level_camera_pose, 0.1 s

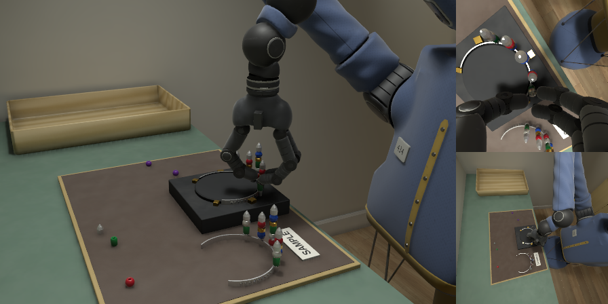R 65 402 855, 0 100 0, 97 0 -23, 7, tips 0 -17 159, 15 16 160, -15 10 158. Base. Camera 1262, 0 37 93, 100 0 0
R516601464500600500597500477007t500500500i500500500m500500500 B500500500

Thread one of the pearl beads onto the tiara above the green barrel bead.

R514594463500600500598500479017t500496500i500503500m500508501
